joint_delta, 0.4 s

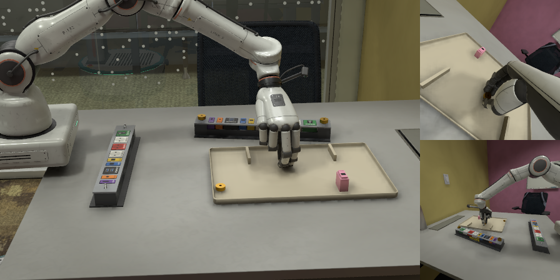R joints -1 54 68 -63 74 87, 772 -123 26, 0 0 -100, 9 -100 0, 16, tips 21 47 176, 34 84 178, 9 85 178, -14 58 83, -30 58 74. Torso joints 451. Base. Camera 443 -1548 741, 8 91 -41, 100 -10 -2

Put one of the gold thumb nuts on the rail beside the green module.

R500460497500539455485t501513497i499494498m499494498r499502497l500501498
